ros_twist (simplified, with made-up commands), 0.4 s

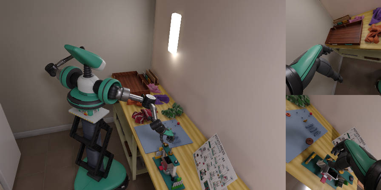R 11 -676 1067, 0 0 -100, 87 -49 0, 28, tips 15 25 124, 20 68 125, 4 69 125, -13 69 121, -28 71 109. L 394 314 1250, 0 0 -100, -100 0 0, 96, tips 15 12 123, 21 -106 124, 4 -106 125, -13 -107 122, -28 -104 102. Base. Camera -960 -1010 2044, 75 41 -52, 50 -86 4

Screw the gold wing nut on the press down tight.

right_twist: {linear: {x: -0.005, y: 0.004, z: -0.020}, angular: {x: -0.01, y: -0.01, z: 0.62}}
right_gripper: {position: 0.028}
right_thumb: {thumb_x: 0.000, thumb_y: 0.000, thumb_z: 0.000}
right_index: {index_x: 0.000, index_y: 0.000, index_z: 0.000}
right_middle: {middle_x: 0.000, middle_y: 0.000, middle_z: 0.000}
right_ring: {ring_x: 0.000, ring_y: 0.000, ring_z: 0.000}
right_little: {little_x: 0.000, little_y: 0.000, little_z: 0.000}
left_twist: {linear: {x: 0.000, y: 0.000, z: 0.000}, angular: {x: 0.00, y: 0.00, z: 0.00}}
left_gripper: {position: 0.096}
left_thumb: {thumb_x: 0.000, thumb_y: 0.000, thumb_z: 0.000}
left_index: {index_x: 0.000, index_y: 0.000, index_z: 0.000}
left_middle: {middle_x: 0.000, middle_y: 0.000, middle_z: 0.000}
left_ring: {ring_x: 0.000, ring_y: 0.000, ring_z: 0.000}
left_little: {little_x: 0.000, little_y: 0.000, little_z: 0.000}
cmd_vel: {linear: {x: 0.000, y: 0.000}, angular: {z: 0.000}}
